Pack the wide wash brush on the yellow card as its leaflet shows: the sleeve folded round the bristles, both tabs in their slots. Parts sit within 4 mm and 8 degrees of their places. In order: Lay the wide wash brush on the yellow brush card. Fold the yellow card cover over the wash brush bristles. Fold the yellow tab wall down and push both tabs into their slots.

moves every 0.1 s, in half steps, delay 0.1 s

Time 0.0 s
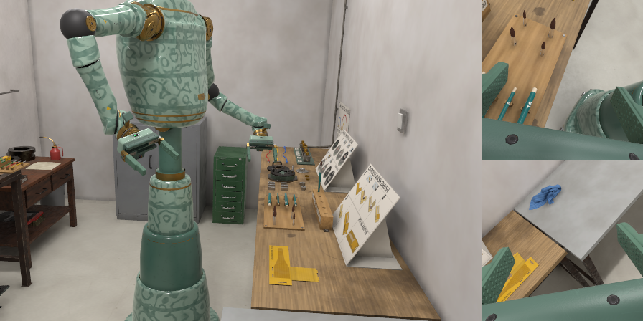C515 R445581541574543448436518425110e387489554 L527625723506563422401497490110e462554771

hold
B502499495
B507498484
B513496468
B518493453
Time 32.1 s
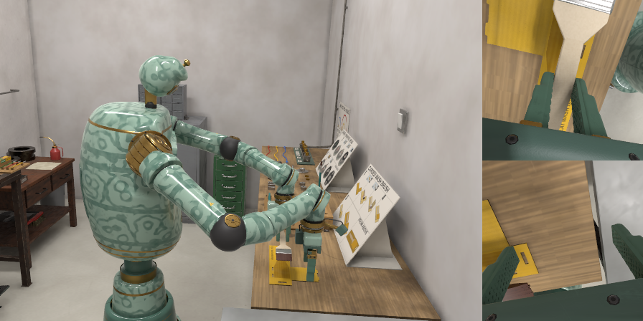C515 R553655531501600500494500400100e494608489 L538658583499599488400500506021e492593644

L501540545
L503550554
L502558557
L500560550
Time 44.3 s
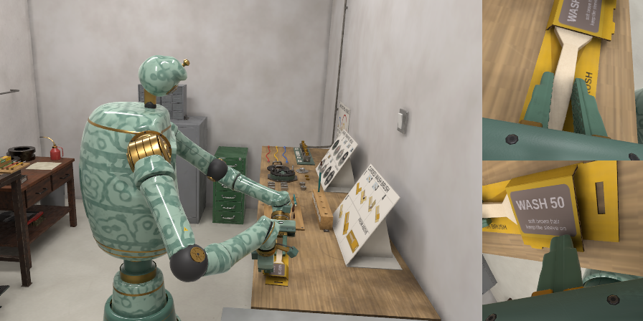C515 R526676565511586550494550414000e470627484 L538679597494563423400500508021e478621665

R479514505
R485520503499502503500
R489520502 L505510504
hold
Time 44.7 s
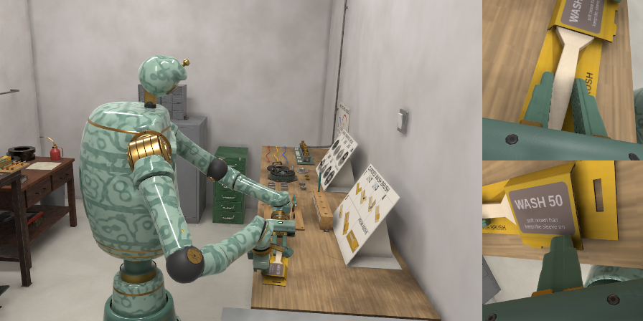C515 R524676565515586549491551414000e468627483 L538679597493563423400500509021e478621664

R489514502
R489506502
R489504502 L504504502502498499500
R491504501 L501498502
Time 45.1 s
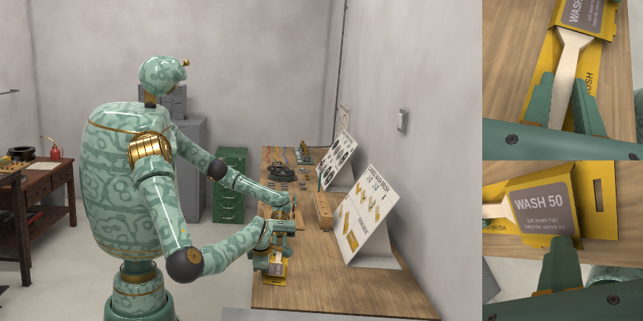C515 R523676565515586549491550414000e468627483 L538679597493563423400500509021e478621664

R494504502
L503498501499498498500
hold
hold
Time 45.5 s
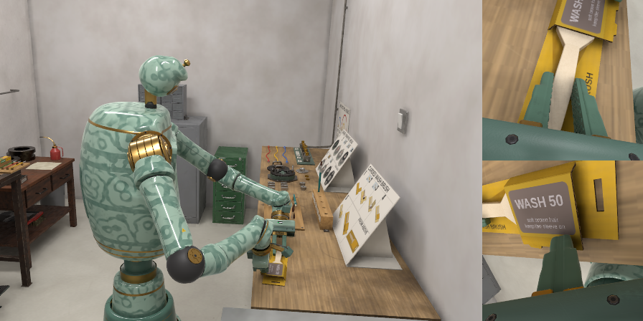C515 R523676565514586549491550414000e469627483 L537679597493563423400500509021e478621665

R497500502499504503500 L503502501
R497496502499508503500 L503506501
R495492503 L503508501
R495492503 L503510501
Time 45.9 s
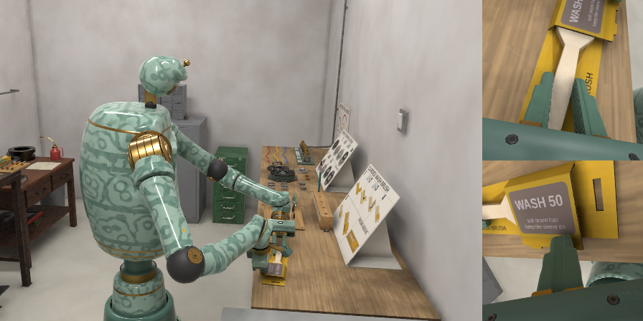C515 R523675565515587548487550414000e469627483 L537679597492563422400500510021e478621664

R492494506501500502500e494504502
R491498504
R492502503
R494504502
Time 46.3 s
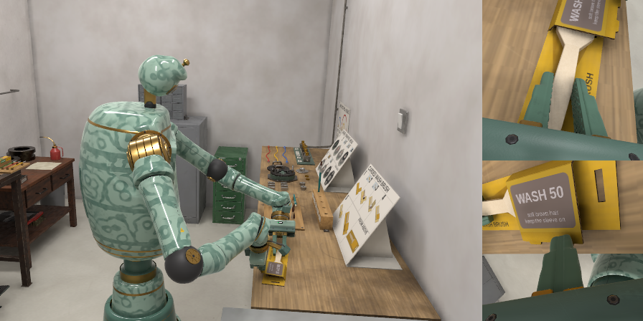C515 R521674566515586548487550414000e468627483 L537679597493562422400500509021e478621664

R496506501
R498506501
hold
hold
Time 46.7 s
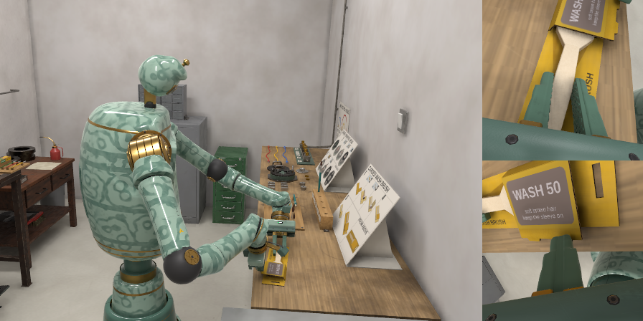C515 R520675566515586548487550414000e467627483 L538679597493562422400500509021e478621664

hold
R500508500
R500514500500502500500
R500516500
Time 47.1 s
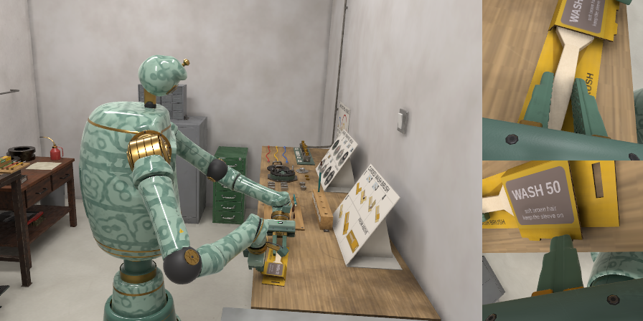C515 R520676566515586548487550414000e467628483 L538679597493562422400500509021e478621664

R500516500
R500516500
hold
R498506501
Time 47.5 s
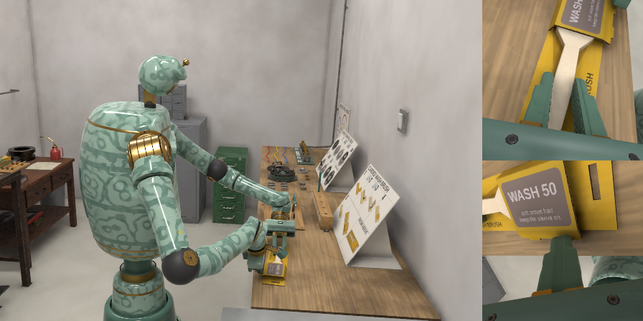C515 R521677566516586548487551415000e466628484 L538679597493562422400501509021e478621664

R498498501
R500496500 L500504500
L498498501500500500500
hold
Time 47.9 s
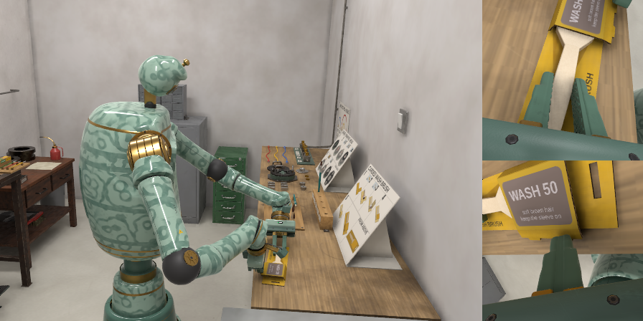C515 R520676566515586548486550415000e467628483 L537679597493562422400500509021e477621665

R500500500
hold
hold
L500498500500500500540
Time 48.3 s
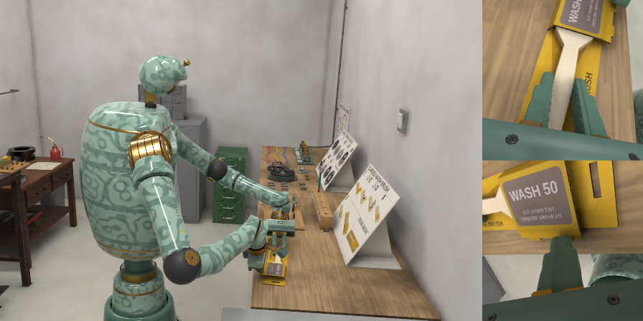C515 R520676566515586548486550415000e467628483 L537678597493562422400500509021e477621665

R500500500 L500496500500500500540
L500496500500500500540
L498496497500500500537
L495496482
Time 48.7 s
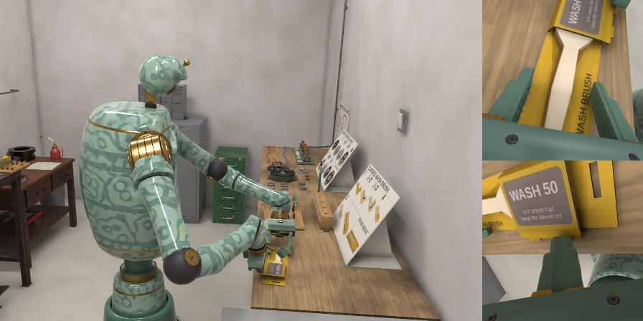C515 R520676566515586548486550415000e467628483 L537678597493562422400500510081e477621665

L491498465500502500500
L488498446502506499500
L484498434503506501500
L482498427503506501500
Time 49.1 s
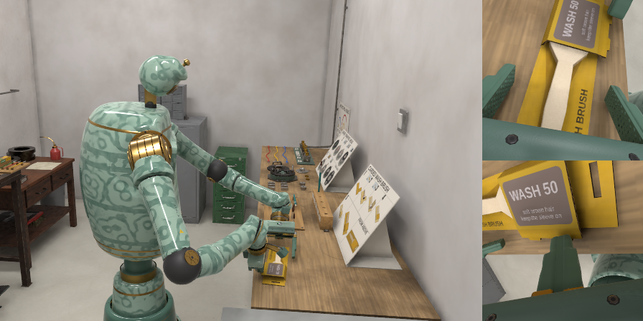C515 R520676566515586548486550415000e467628483 L535677589491563423401501512097e478621659

L482500430502506499500
L488500446502504499500
L491502465
L495502482500502500500
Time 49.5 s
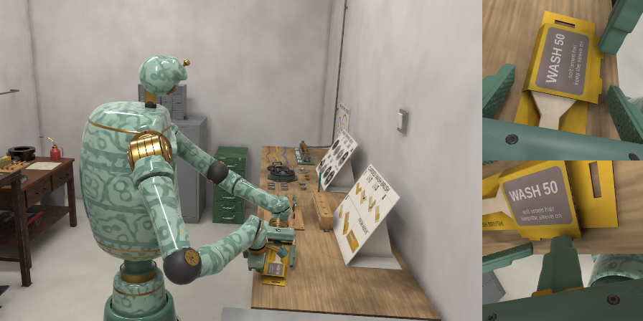C515 R521676566515586548486550415000e467628483 L532678576488564424401500516097e479621651

hold
hold
hold
L500500500500500500463
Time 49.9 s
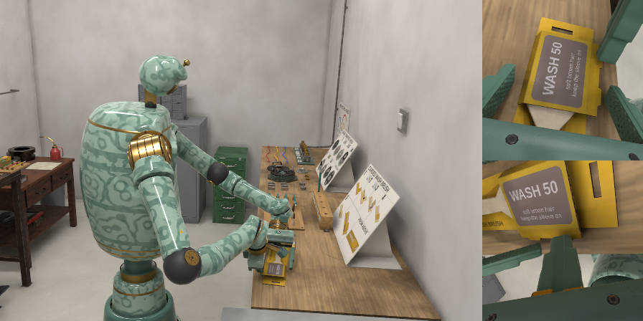C515 R521676566515586548486550415000e467628483 L532678574487564424401500516097e479621650

hold
hold
hold
L500500500
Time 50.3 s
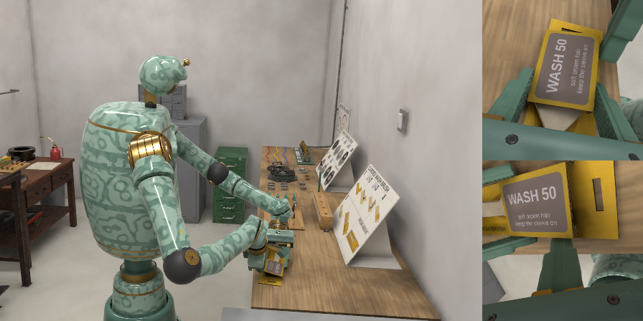C515 R521676566515586548486550415000e467628483 L532678574488564424401500516061e479621650

L503500501
L504500499
L504500499
L506500498
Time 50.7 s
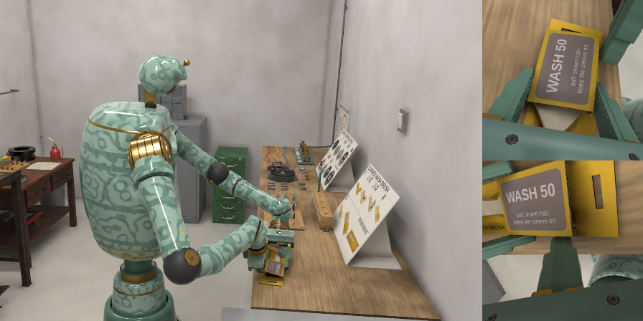C515 R520676566515586548486550415000e467628483 L533678574487564424401500517061e480620649

L507500500
R500490500 L506500498
R498472501 L504500499
R513464498
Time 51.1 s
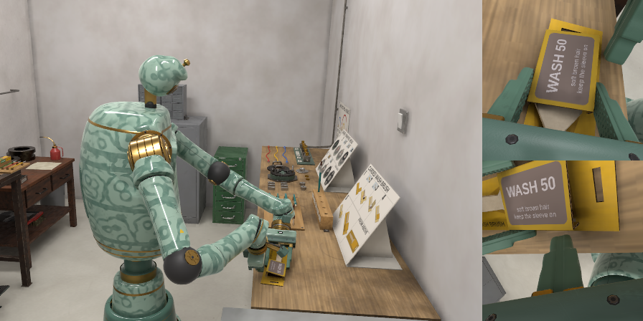C515 R520674566515586548486550415000e467627483 L534678574487564424401500517061e480619647

R540474492500498500500
R552488491
R542504494
R522508497
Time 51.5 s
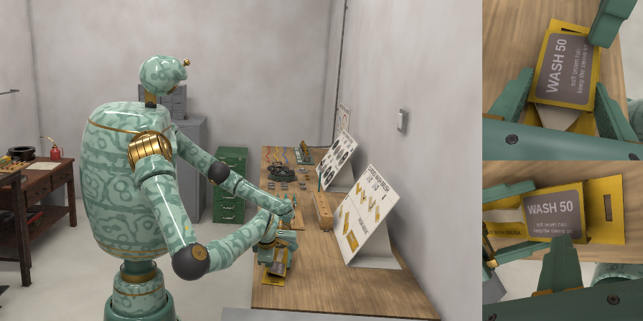C515 R529671565514586548487550414000e473625484 L534678574487564424401500516061e480619647

R506504498
hold
hold
R500500500
R499506498500502500500
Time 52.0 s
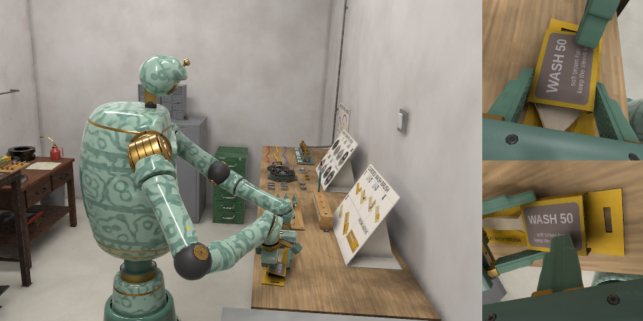C515 R530672564515586548487550414000e473625485 L534678574487564424401500516061e480619647

R496514498500504500500
R496518498500504500500
R497520499
R497522499
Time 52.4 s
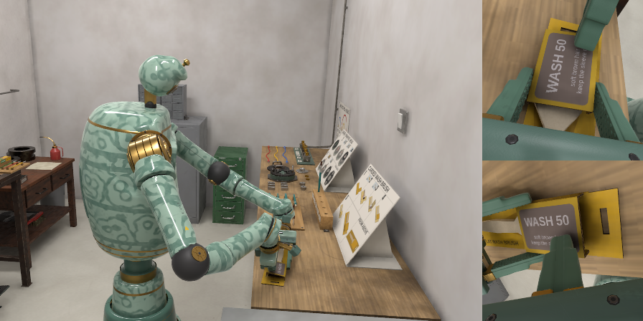C515 R530674564516586548485551415000e471626485 L534678574488564424401501517063e480619647

R499520498e493512507
hold
hold
R499506498
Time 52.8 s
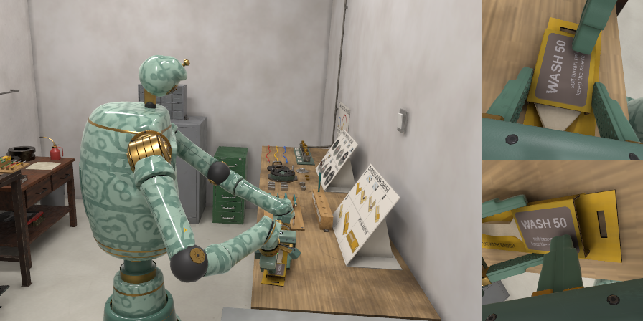C515 R530675564516586549485551415000e471628486 L534678574487564424401501517062e480619647

R497498499
R497494499
hold
hold
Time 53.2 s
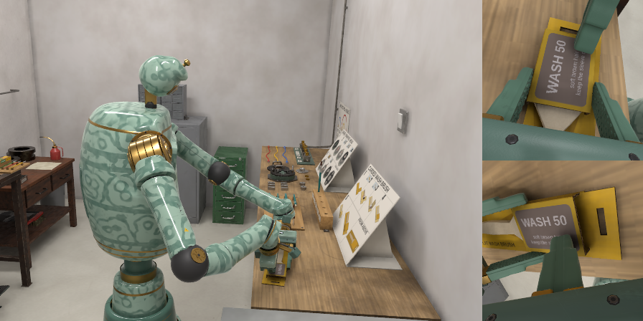C515 R530675564516586548485550415000e471627485 L534678574487564424401500517062e481619647

hold
R500478500500500500530 L500500500500500500523
R499456498501500497500 L499496503
R495440486504504492500 L501482509
R493436471508510487500 L502466521
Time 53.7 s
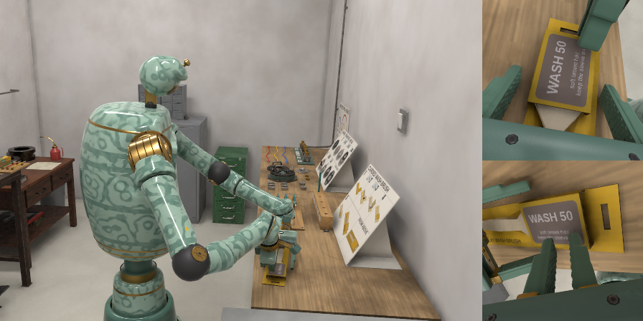C515 R530669564517586548485551415030e471624482 L534677574487564424401500516085e481619648

R491444458511514481500 L505450540
R489454452513516477500e435466440 L508444558
R491460451515516476500 L510448573
R490464453513514477500 L512454581
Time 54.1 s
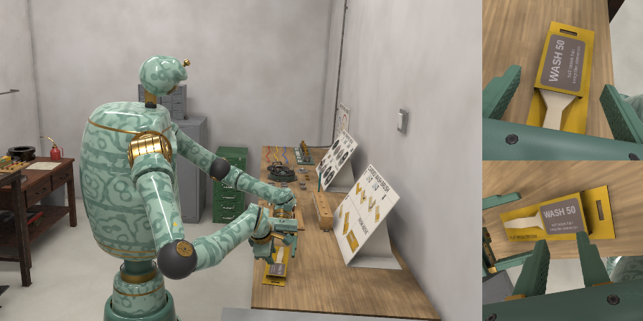C515 R527657555534578553485560422030e459616469 L536667584488564424401500516085e481617662

R491472462509512482500 L512458586e499476563
R495480475507508486500 L512460586
R498490487 L513462583
R499498496501502497500 L513464576501500502500
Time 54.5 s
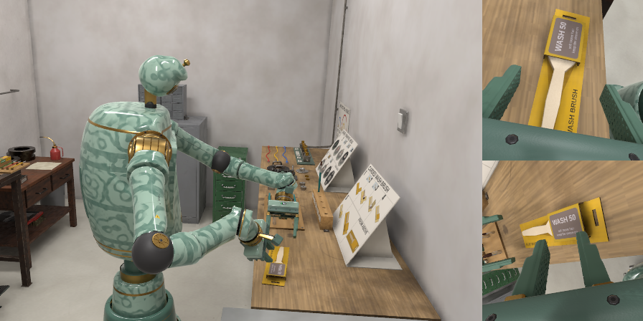C515 R526652548547569555487567427030e452609463 L539658602488564424401501516085e480612675

L510472558
L506480542
L502490521
hold
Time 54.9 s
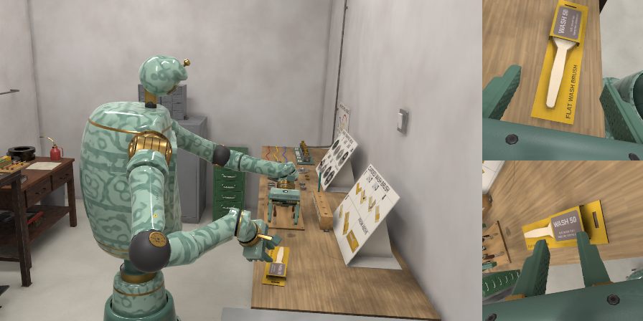C515 R526652548548569554487567427030e451609464 L541653613488564425401500516085e480609680

L500500500
hold
hold
hold
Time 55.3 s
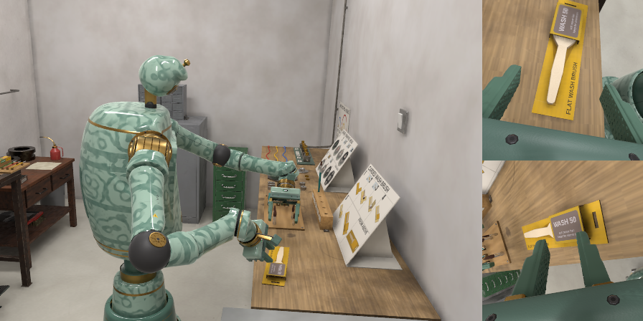C515 R526652547548569554487567427030e451609464 L541653614487564425401500516085e480609679

hold
hold
hold
hold
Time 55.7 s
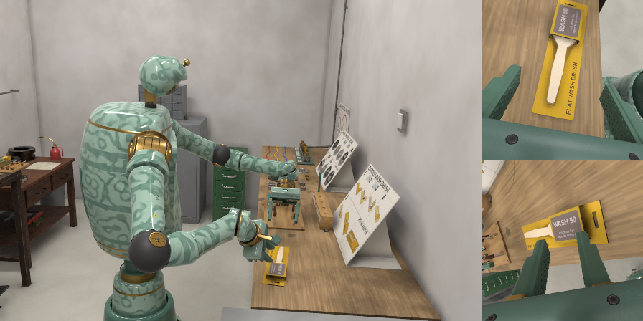C515 R526652547548569554487567427030e451609464 L541653614487564425401500516085e480609679

hold
hold
hold
hold
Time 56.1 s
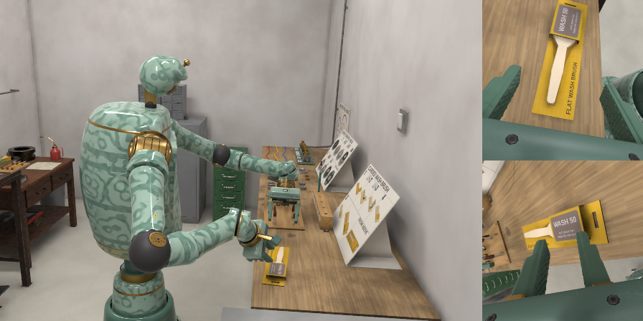C515 R526652548548569554487567427030e451609464 L541653614487564425401500516085e480609679

done
